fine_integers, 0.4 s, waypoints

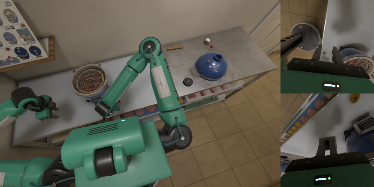R 388 4 111, 41 -21 -89, 46 89 0, 14. L 370 310 251, 0 0 -100, 100 1 0, 35. Base. Camera 45 -76 940, 40 -11 -91, -29 -96 -1
38777,390,11144,6268,25924,-1508,1429,36964,31046,25149,-22114,-22238,-5,3535,0,0,0

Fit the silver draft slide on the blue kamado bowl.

38825,9385,11507,2671,24357,-917,0,36961,31028,25146,-22263,-22050,-24,3535,1,-42,-4
